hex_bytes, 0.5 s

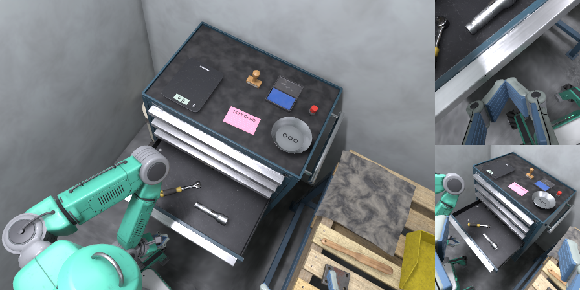R 193 626 17, -17 50 85, 98 5 17, 116. L -126 1288 185, 58 74 33, 50 0 -87, 0. Base. Camera 1402, 6 90 43, 100 -7 0

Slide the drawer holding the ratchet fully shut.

8027FF804800800800000737778A678008167EDFEE800800800
